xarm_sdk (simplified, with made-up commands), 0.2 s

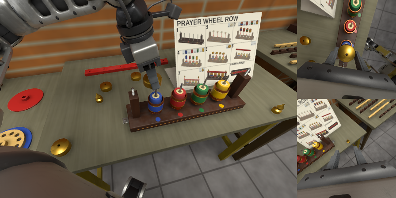R 414 -339 1017, 70 10 -71, 15 -99 0, 43. L 373 124 940, 15 -21 -97, -82 -58 0, 50. Base. Head 22 49. Camera 112 29 1167, 61 25 -75, 38 -93 0
right.set_servo_cartesian([413.7, -338.7, 1017.0, 180.0, -45.0, 8.5])
right.set_gripper_position(336)
left.set_servo_cartesian([372.6, 123.9, 939.8, 179.9, -15.0, -54.7])
left.set_gripper_position(385)
base.move(0.0, 0.0, 0.0)
head.move(22.2, 48.7)

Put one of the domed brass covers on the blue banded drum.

right.set_servo_cartesian([413.6, -338.5, 1017.1, 180.0, -45.1, 8.5])
left.set_servo_cartesian([377.8, 114.9, 933.2, 179.8, -15.3, -54.2])
left.set_gripper_position(355)
head.move(22.3, 48.7)
